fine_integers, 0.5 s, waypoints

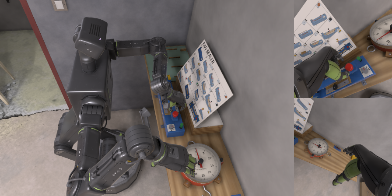R 343 -478 428, 0 0 -100, 100 0 0, 96, tips 15 -12 123, 21 106 124, 4 106 125, -13 107 122, -28 104 102. L 446 -88 169, 0 0 -100, -100 -9 0, 23, tips 15 -21 124, 15 -74 126, 6 -43 74, -10 -40 66, -21 -39 60. Base. Camera 233 -730 1095, 5 62 -79, 100 -5 3
34254,-47847,42812,22188,22232,-9,9600,1496,-1204,12306,2111,10565,12424,395,10633,12532,-1254,10668,12163,-2815,10436,10223,44615,-8847,16876,-23204,21114,-38,2282,1503,-2058,12434,1498,-7353,12568,613,-4327,7405,-983,-4044,6604,-2149,-3861,5961,0,0,0

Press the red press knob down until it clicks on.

34259,-47831,42808,22187,22229,-12,9600,1492,-1200,12307,2112,10562,12425,393,10631,12533,-1256,10666,12164,-2816,10434,10224,40812,-4235,21410,-23196,21111,-52,4303,1503,-658,12435,1498,-8653,12568,607,-4330,7417,-991,-4022,6528,-2126,-3857,5964,4,0,1
